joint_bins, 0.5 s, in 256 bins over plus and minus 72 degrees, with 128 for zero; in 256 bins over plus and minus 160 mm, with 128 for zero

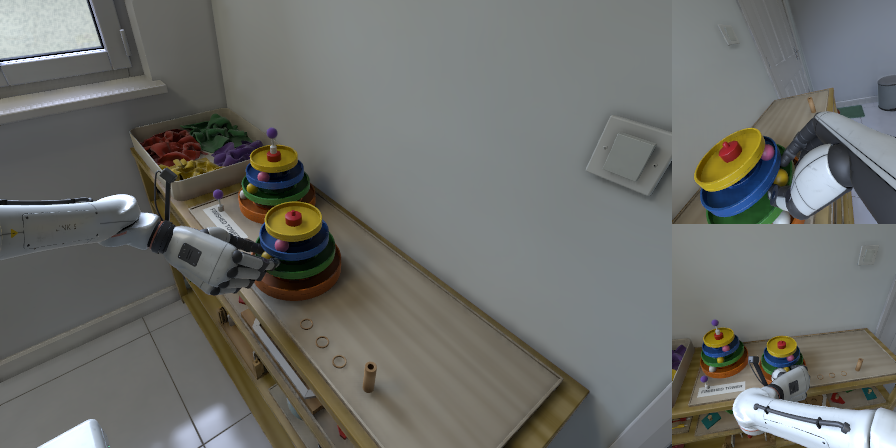R joints -45 2 121 -94 84 161, 588 173 91, 83 5 -56, 6 -100 0, 19, tips 21 38 177, 22 95 179, 9 62 105, -14 57 93, -30 56 84. Torso joints 288. Base. Camera 315 -412 663, 50 62 -61, 79 -61 2

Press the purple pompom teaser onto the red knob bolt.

128 128 128 128 128 128 0 128 134 128 129 118 128 128 128 128 128 128 128 128 128 128 128 128 128 128
